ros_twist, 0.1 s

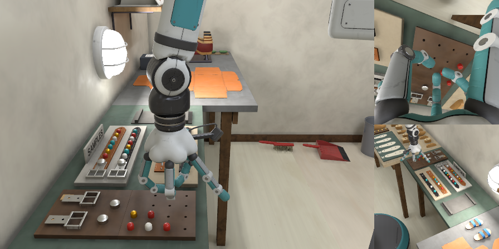R 413 315 44, 0 0 -100, 18 98 0, 21, tips 0 -19 133, 108 -35 133, 11 15 132, -11 15 133, -112 -36 129. Base. Camera 134 798 437, 41 -82 -40, -90 -44 -1

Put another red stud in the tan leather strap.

twist: {linear: {x: -0.055, y: 0.147, z: -0.001}, angular: {x: 0.07, y: -0.04, z: 0.69}}
gripper: {position: 0.021}
thumb: {thumb_x: 0.000, thumb_y: 0.000, thumb_z: 0.000}
index: {index_x: 0.000, index_y: 0.000, index_z: 0.000}
middle: {middle_x: 0.000, middle_y: 0.000, middle_z: 0.000}
ring: {ring_x: 0.000, ring_y: 0.000, ring_z: 0.000}
little: {little_x: 0.000, little_y: 0.000, little_z: 0.000}
cmd_vel: {linear: {x: 0.000, y: 0.000}, angular: {z: 0.00}}
